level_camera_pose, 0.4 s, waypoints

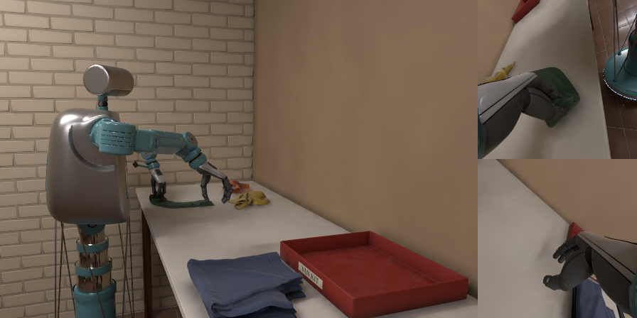R -80 336 1370, 1 100 0, 99 0 17, 42, tips 16 19 124, 21 75 125, 4 75 125. L -422 480 2024, -16 98 11, -81 -20 56, 2, tips 16 -38 125, 23 -55 125, 4 -55 125. Base. Camera 520, 0 14 99, 100 -1 0
R480584592501600500599500517042t500500500i500500500m500500500 L395620756484598511419480556002t500500500i500500500m500500500 B500500500

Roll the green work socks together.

R480584592500600500599500517042i500500499 L396617755464590524425457551000t503468484i496518492m501510495
